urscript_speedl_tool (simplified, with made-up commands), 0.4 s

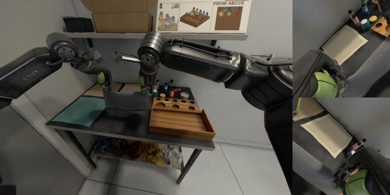R -13 242 389, -4 100 -1, -6 1 100, 1, tips 15 41 123, 19 58 125, 4 57 125, -12 52 122, -28 54 109. L -186 243 410, 5 100 -1, -35 0 -94, 0, tips 16 -43 122, 20 -59 125, 4 -57 124, -12 -52 121, -28 -54 109. Base. Head 8 35. Camera 444, 0 58 81, 100 0 0

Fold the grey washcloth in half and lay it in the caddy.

right: speedl(in_tool([-0.105, -0.047, -0.011, 0.00, 0.00, 0.00]), a=5)
right: rq_move(255)
right: set_thumb([0.000, 0.000, 0.000])
right: set_index([0.000, 0.000, 0.000])
right: set_middle([0.000, 0.000, 0.000])
right: set_ring([0.000, 0.000, 0.000])
right: set_little([0.000, 0.000, 0.000])
left: speedl(in_tool([0.116, 0.000, 0.001, 0.00, 0.00, 0.00]), a=5)
left: rq_move(255)
left: set_thumb([0.000, 0.000, 0.000])
left: set_index([0.000, 0.000, 0.000])
left: set_middle([0.000, 0.000, 0.000])
left: set_ring([0.000, 0.000, 0.000])
left: set_little([0.000, 0.000, 0.000])
set_base([0.000, 0.000, 0.000])
set_head([0.00, 0.00])
